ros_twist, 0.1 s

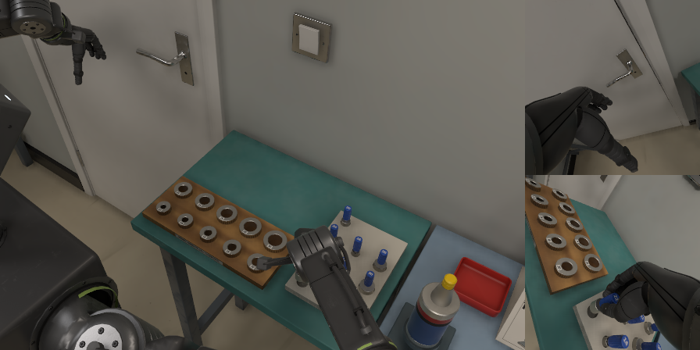R 436 -231 76, 0 0 -100, 84 54 0, 7, tips 13 27 104, 20 47 106, 5 47 106, -8 34 50, -18 33 45. L 460 349 267, -1 0 -100, -92 -40 1, 81, tips 13 10 103, 18 -89 104, 3 -90 105, -11 -90 102, -24 -88 86. Base. Camera -6 -483 846, 55 43 -72, 61 -79 0

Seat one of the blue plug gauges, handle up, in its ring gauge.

right_twist: {linear: {x: 0.019, y: 0.207, z: 0.028}, angular: {x: 0.00, y: 0.00, z: 0.00}}
right_gripper: {position: 0.000}
right_thumb: {thumb_x: 0.000, thumb_y: 0.000, thumb_z: 0.000}
right_index: {index_x: 0.000, index_y: 0.000, index_z: 0.000}
right_middle: {middle_x: 0.000, middle_y: 0.000, middle_z: 0.000}
right_ring: {ring_x: 0.000, ring_y: 0.000, ring_z: 0.000}
right_little: {little_x: 0.000, little_y: 0.000, little_z: 0.000}
left_twist: {linear: {x: 0.000, y: 0.000, z: 0.000}, angular: {x: 0.00, y: 0.00, z: 0.00}}
left_gripper: {position: 0.081}
left_thumb: {thumb_x: 0.000, thumb_y: 0.000, thumb_z: 0.000}
left_index: {index_x: 0.000, index_y: 0.000, index_z: 0.000}
left_middle: {middle_x: 0.000, middle_y: 0.000, middle_z: 0.000}
left_ring: {ring_x: 0.000, ring_y: 0.000, ring_z: 0.000}
left_little: {little_x: 0.000, little_y: 0.000, little_z: 0.000}
cmd_vel: {linear: {x: 0.000, y: 0.000}, angular: {z: 0.00}}
